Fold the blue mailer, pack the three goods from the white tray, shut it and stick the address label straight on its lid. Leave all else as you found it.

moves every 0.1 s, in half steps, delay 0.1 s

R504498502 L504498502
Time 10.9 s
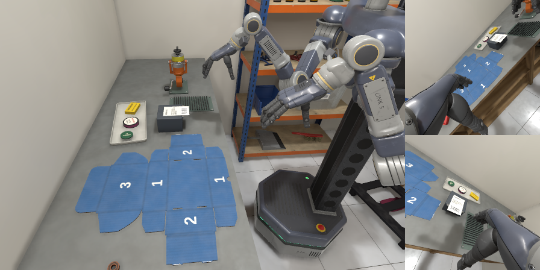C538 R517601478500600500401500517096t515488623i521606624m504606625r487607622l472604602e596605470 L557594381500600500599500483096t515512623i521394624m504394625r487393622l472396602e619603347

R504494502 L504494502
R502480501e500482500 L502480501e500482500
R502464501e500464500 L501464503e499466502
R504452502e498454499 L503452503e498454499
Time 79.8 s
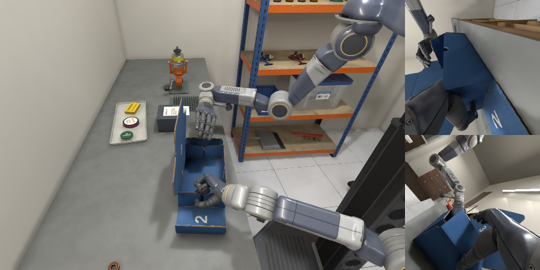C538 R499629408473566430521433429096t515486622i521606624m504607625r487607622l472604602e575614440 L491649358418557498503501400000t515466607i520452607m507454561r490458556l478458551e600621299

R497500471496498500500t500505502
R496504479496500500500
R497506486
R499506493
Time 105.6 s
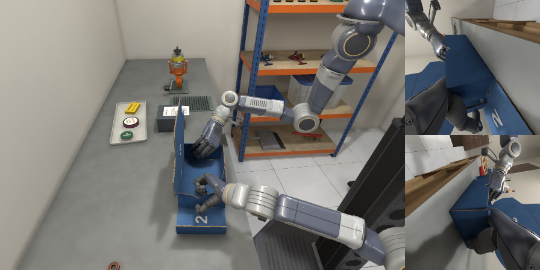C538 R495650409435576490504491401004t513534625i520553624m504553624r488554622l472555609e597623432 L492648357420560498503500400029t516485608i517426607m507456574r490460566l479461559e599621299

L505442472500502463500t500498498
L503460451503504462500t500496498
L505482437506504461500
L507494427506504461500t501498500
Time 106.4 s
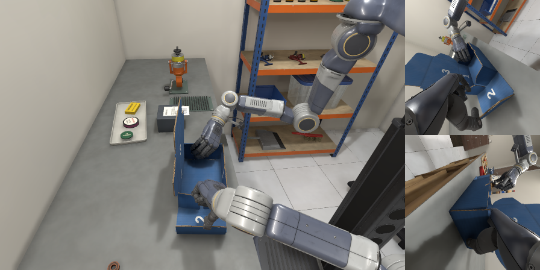C538 R495650409435576490504491401004t513534625i520553624m504553624r488554622l472555609e597623432 L499634335462592506499506400025t516481606i517426607m507456574r490460566l479461559e582609281

L497502477502502486500
L494504498
hold
hold
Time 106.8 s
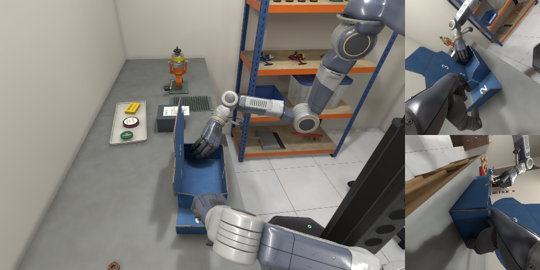C538 R495650409435576490504491401004t513534625i520553624m504553624r488554622l472555609e597623432 L501634327474596508498508400025t516481606i517426607m507456574r490460566l479461559e579605277

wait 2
L490506502
L488508503
hold
L492506503
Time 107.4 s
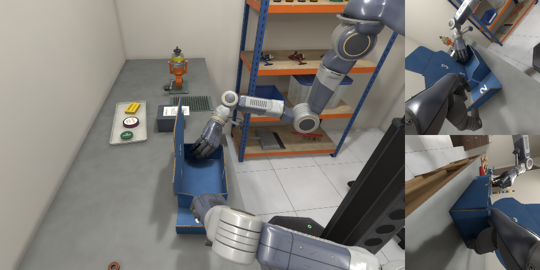C538 R495650409435576490504491401004t513534625i520553624m504553624r488554622l472555609e597623432 L500634327474596508498508400025t516481606i517426607m507456574r490460566l479461559e579605277

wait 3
Rt504520493i500495498m500497499l500499500
Rt503517495i500496499
R495552496t503515496i500497499m500498500r500498499
Rt503513496i500498499
R495554496t503512497m500499500
Rt503511497i500499500
Rr500499499
Rt503510498i500499500
hold
Rr500499500
R496554498
R496556498
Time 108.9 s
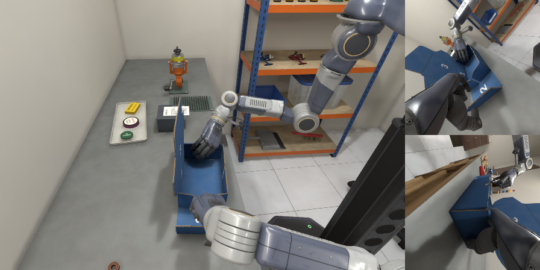C538 R495650409436576490504491401006t513533625i521554625m504554625r487554622l472555609e597623432 L500634327474596508498508400025t516481606i517426607m507456574r490460566l479461559e579605277

Rt503510498
hold
hold
hold
R497558497
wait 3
R496556498t503517494i500496498m501497499r501498499
Rt505528489i499490496m501494498r501497499l501498500
Rt506536483i499486493m501492496r501496498l501498499
Rt506536483
Rl501497499
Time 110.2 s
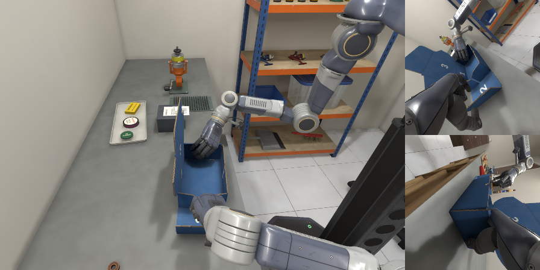C538 R495650409436576491503491400003t513534625i521552624m505553625r488554621l472555609e597623432 L500634327474596508498508400025t516481606i517426607m507456574r490460566l479461559e579605277

Rl501498500
hold
hold
R497556497
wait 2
Rt505529488i498490496m500494497r500497499
R497554497t504522492i499494498m500496498r500498499
R497552497t503517495i499496499m500498499
R497546497t503514496i500497499r500499500
R497542497t503512496i500499499m500499499
R496536498t503511497
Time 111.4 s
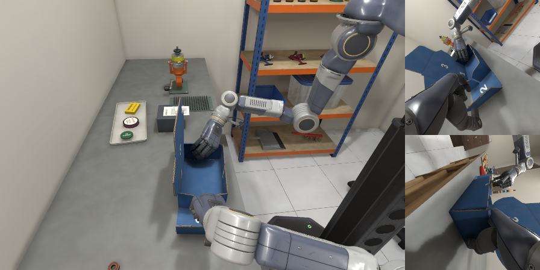C538 R495650409436576491504491400005t513533625i521553625m505554625r487554622l472555610e597623432 L500635327474596508498508400025t516481606i517426607m507456574r490460566l479461559e579605277

R496530498t502510498i500500499
R496524498t502509498i500500501m500499500
R496518498t502508498
R497514497
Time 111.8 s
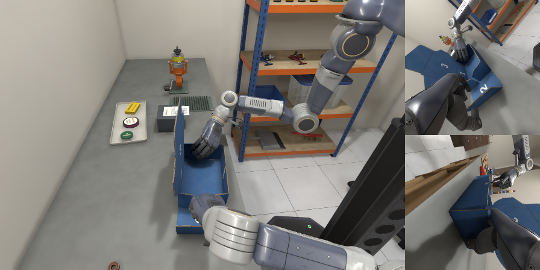C538 R495650409436576491504491400007t514532625i521554625m505554625r487554622l473554610e597623432 L499635327474596508498508400025t516481606i517426607m507456574r490460566l479461559e579605277

R499512497 L499500502
Rt500508498i500500499m499500500
R500510500
Rt500507498i500501500l499499500
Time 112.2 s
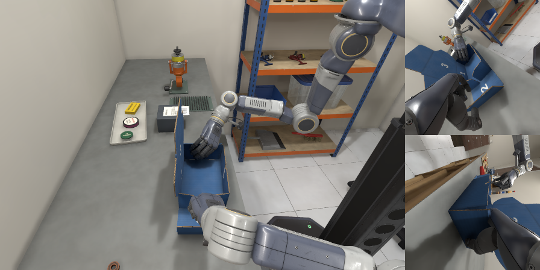C538 R494650408435575490505491400007t515532625i521554625m504554625r487554622l473554610e597623431 L499635327474596508498508400025t516481606i517426607m507456574r490460566l479461559e579605277

hold
R501512498498500504500t499507498
Rl500498499
Rt500507499
Rt500509498i500499500
R502516501503500503500t501516496i500496499m501497499r500498499
R502520501505500504500t502523492i499492497m501496498r501497499
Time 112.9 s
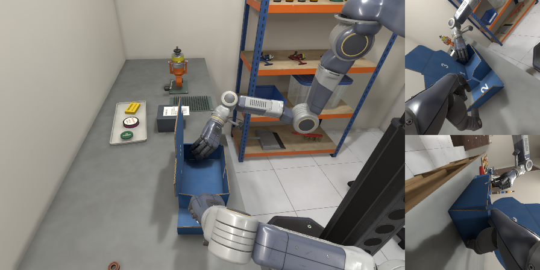C538 R494649408434575490505491401007t515532625i521555625m504554625r487554622l473554609e598623431 L499635327474596508498508400025t516481606i517426607m507456574r490460566l479461559e579605277

R502522501507502503500t502525490i499491496m501495497
R502526501507506503500
R502524501505504504500
R502524501t502523491
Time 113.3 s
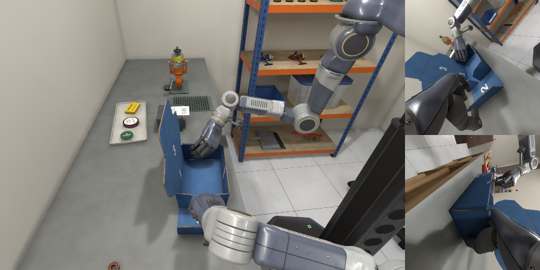C538 R494650409434575495502496400004t515535625i520554625m505554625r488554622l473555610e598623431 L499635327474596508498508400025t516481606i517426607m507456574r490460566l479461559e579605277

hold
hold
Rt502520493i500493497m500495498 L487500536498498504500e488498503
Rt502517495i500494498m500496499r500497499 L474500571499496508500e477502514
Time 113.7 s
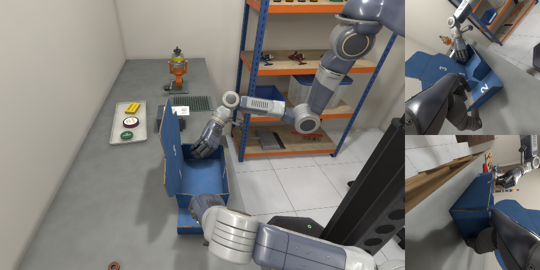C538 R494650409434575496502496400004t515535624i520554625m505554625r488554622l473555609e598624431 L499635327474596508498508400025t516481606i517426607m507456574r490460566l479461559e579605277

Rt501515495i500495498m500497499 L471500583500494511500e471504522
Rt501514496i500496499 L469500583500494511500
Rt501513496 L469500583500496511500
Ri500497499 L472502575500496511500
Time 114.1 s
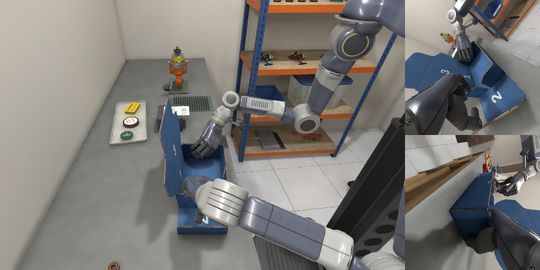C538 R494650409434575496502496400005t515535625i521554625m504555625r487554622l473555609e598624431 L492635344468594506501507400025t516481606i517426607m507456574r490460566l479461559e572605282

Rt501512496r500498499 L485500546
Rm500498499 L496500516
L499500502501500503500
Rt501511497l500499500
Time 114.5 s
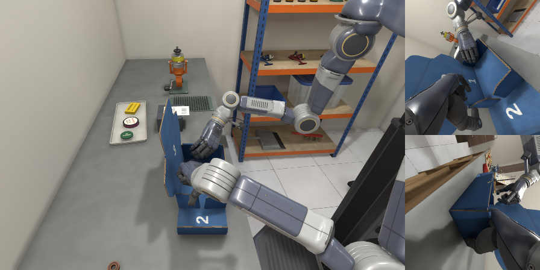C538 R494650409434575496502496400005t515534625i521554625m504555625r487555622l472555609e598624431 L488635354463593505503507400025t516481606i517426607m507456574r490460566l479461559e568605286

hold
L500500500
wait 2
L502498501
L504498500
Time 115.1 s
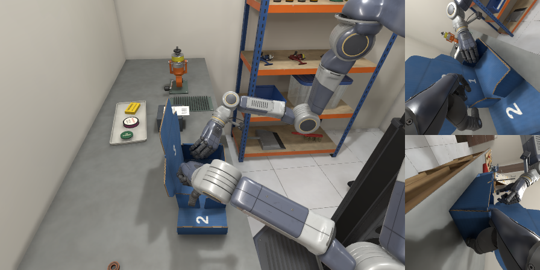C538 R494650409434575496502496400005t515534625i521554625m504555625r487555622l473555610e598624431 L489635354462592506503508400025t516481606i517426607m507456574r490460566l479461559e568606286

L504498500
hold
hold
L500504500
L499522502t501496500i500505500
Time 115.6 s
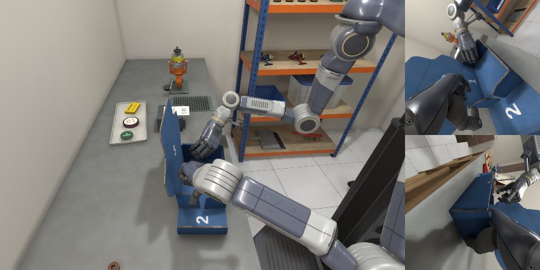C538 R494650409434575496502496400005t515534625i521554625m504555625r487555622l473555610e598624431 L489634354462592506503508400025t516481606i517426607m507456574r490460566l479461559e569606285

L501542503
L500550504
L499548502500498500500i500504500e510510507
L501530503t500497500i500504500
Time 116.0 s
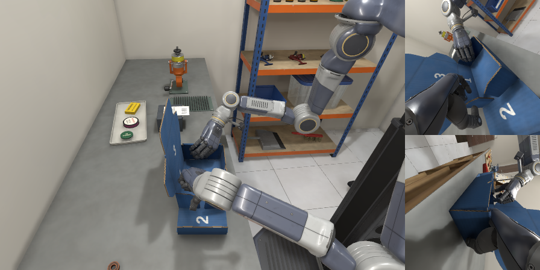C538 R494650409434575496502496400005t515534625i521554625m504555625r487555622l473555610e598624431 L489642354462592506503508400019t517477606i517430607m507456574r490460566l479461559e571608287

Li500504500
Rl500498499 Lt500497500i500504500
Lt501497500i501504500
Lt501497500i501504500
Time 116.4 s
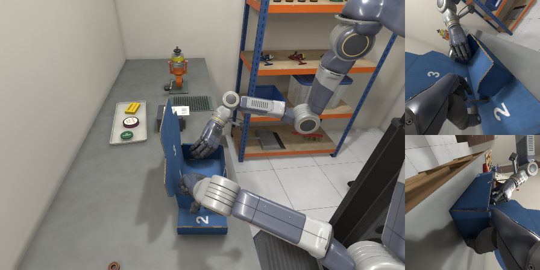C538 R494650409434575496502496400005t515534625i521554625m504555625r487555622l473555610e598624431 L489646354462592506504508400013t517474606i518435607m507456574r490460566l479461559e572609288

Lt500496500i500504500
Lt500496500i500504501
Lt500496500i500504501
Lt500502500i501505500
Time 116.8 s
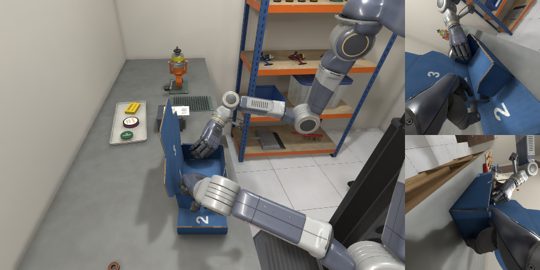C538 R494650409434575496502496400005t515534625i521554625m504555625r487555622l472555609e598624431 L489646354462592506504508400007t517470607i518440608m507456574r490460566l479461559e572609288

Li501506500
Li501505500
Lt500498499i500501499
L504506502t501493498i501503497m500500499r500499499l500500499
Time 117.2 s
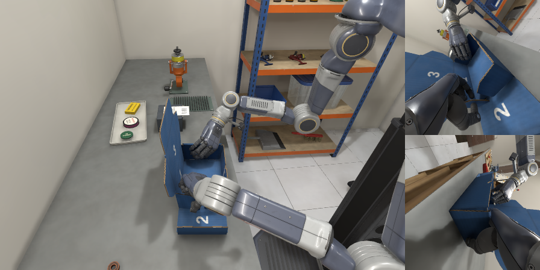C538 R494650409434575496502496400005t515534625i521554625m504555625r487555622l472555609e598624431 L489646354462592506504508400005t517472607i519447608m507456574r490460566l479461559e572609288

L507512503t500497500i500502500m499500500r500499500l500501500
L509516504t501499500i500502500
L508522501t501495497i500505497m500501498r500500498l500500498
L504524500t502490495i502508494m500500497r500500497l501500497
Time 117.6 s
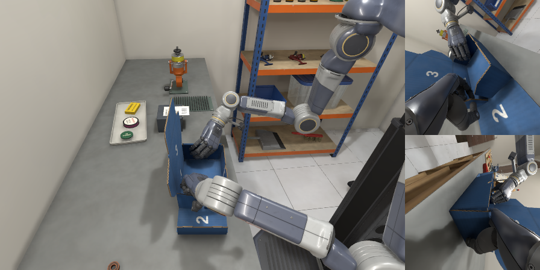C538 R494650409434575496502496400005t515534625i521554625m504555625r487555622l472555609e598624431 L491647355462592506503508400001t517468606i519449607m506455573r490459565l479461559e573610288

L501526498t502489494i502508494m500500497r500500497
L499528497i501506497m500500497r500500497l501499497
L499532497m500500497l500500498
Lm500500497r500499497l500500498
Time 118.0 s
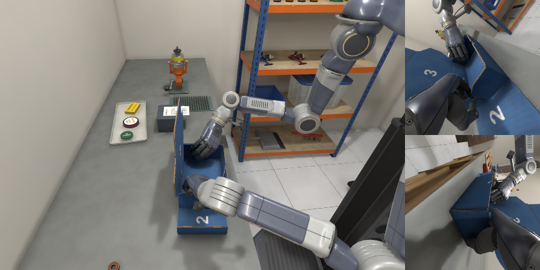C538 R494650409434575496502496400005t515534625i521555625m504555625r487555622l472555609e598624431 L491648355461592505503507400000t516466605i520451605m506452571r490458561l479461556e574611289

L500530496i501507496l500500498
Lm500501498r499499498l500499498
hold
R500522500501500503500
R498516499501500498500 Lr500501499l500499499
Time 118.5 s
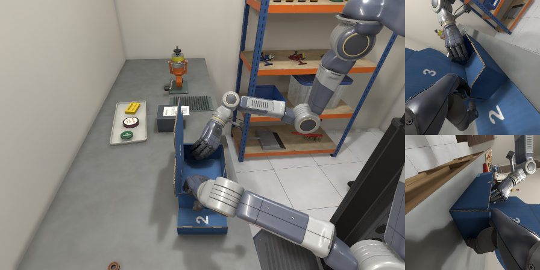C538 R494650409434575496502496400005t515534625i521555625m504555625r487555622l472555609e598624431 L491649355461592505503507400000t516465604i520450605m506450569r489456558l479460553e574611289

R496512498499500491500
R496508498499500487500
R496506498498500484500
R496506498493496486500
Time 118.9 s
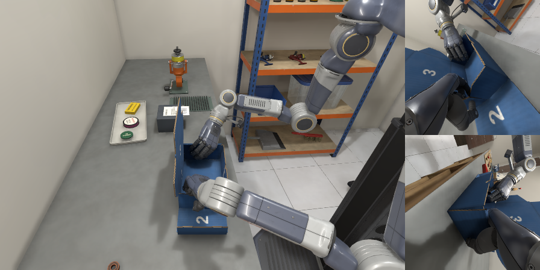C538 R494650409440580496502496400005t514534625i521555625m504555625r487555622l472554609e595623432 L491649355461592505503507400000t516465604i520450605m506450569r489456557l478459552e574611289

R498506499488494493500
R498508499487492499500
R498508499488492502500
R499508497492496508500
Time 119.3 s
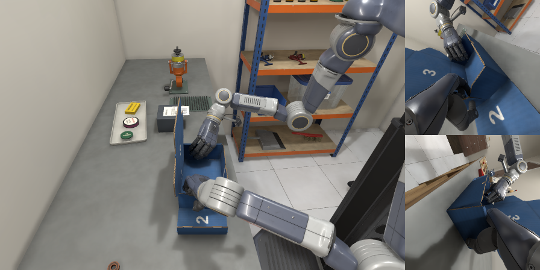C538 R494650409443581486507489401005t514534625i521554625m504554625r487554622l472555609e592622433 L491649355461592505503507400000t516465604i520450605m506450569r489456557l478459552e574611289

R499508497498500514500
R497510497499500517500i500498499l500498500
R494512498498498519500
R494518499498498519500t498512497m500499500
